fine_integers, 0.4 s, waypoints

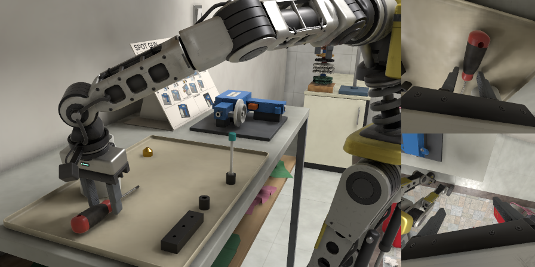R 330 -309 221, 0 0 -100, 71 -71 0, 110. L 265 669 25, 7 -20 -98, 95 33 1, 42. Base. Camera -328 1050 391, 64 -70 -31, -74 -68 1
33019,-30929,22094,29026,11982,2,11000,26461,66935,2506,17164,24073,-1808,4213,0,0,0

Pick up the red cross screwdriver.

33016,-30932,22094,29026,11980,1,11000,26454,66969,2161,17165,24076,-1788,4213,4,-5,-3
